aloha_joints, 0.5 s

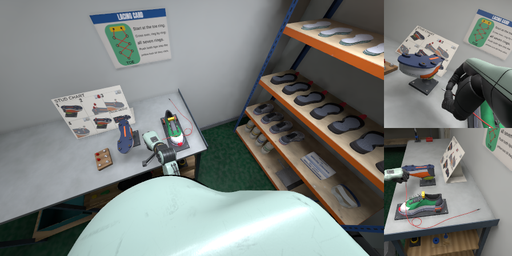R joints 10 -11 124 24 -54 -10, 572 20 117, 42 24 -87, 90 -2 43, 0, tips 22 48 128, 25 66 131, 8 54 76, -13 52 67. Torso joints 712. Base. Camera 94 -35 822, 51 -28 -81, -48 -88 0
[0.178, -0.184, 2.165, 0.425, -0.940, -0.182, 0.00, 0.022, 0.048, 0.128, 0.025, 0.066, 0.131, 0.008, 0.054, 0.076, -0.013, 0.052, 0.067, 0.712, 0.000, 0.000, 0.000]

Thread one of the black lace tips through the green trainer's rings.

[0.107, -0.195, 2.176, 0.285, -0.903, -0.022, 0.00, 0.024, 0.061, 0.121, 0.028, 0.051, 0.120, 0.008, 0.055, 0.075, -0.013, 0.052, 0.067, 0.712, 0.000, 0.000, 0.000]
